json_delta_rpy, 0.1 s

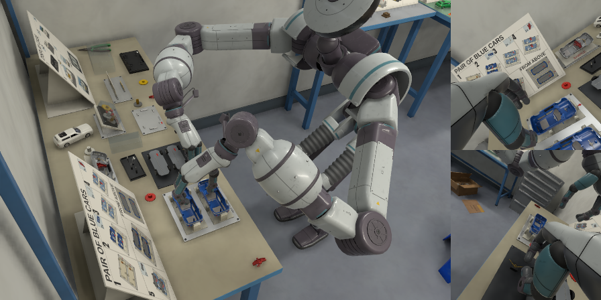R 681 13 38, -5 3 -100, -2 100 3, 2, tips 24 39 133, 27 70 135, 9 54 92. L 757 242 143, 0 0 -100, -100 -1 0, 60, tips 21 -17 153, 34 -98 155, 10 -98 154. Base. Camera 1028 878 998, -35 -62 -70, -90 44 5

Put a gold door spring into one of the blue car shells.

{"right": {"grip": 0.00, "thumb": {"thumb_x": 0.0, "thumb_y": 1.3, "thumb_z": 0.3}}}
